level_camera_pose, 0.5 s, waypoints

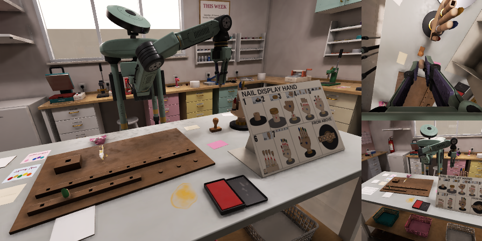R 192 105 868, 0 100 1, 66 0 -75, 15. Base. Camera 378, -2 34 94, 100 6 0
R548526467500600501566500425015 B500500500

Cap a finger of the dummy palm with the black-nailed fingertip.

R571518482500600501567500426000
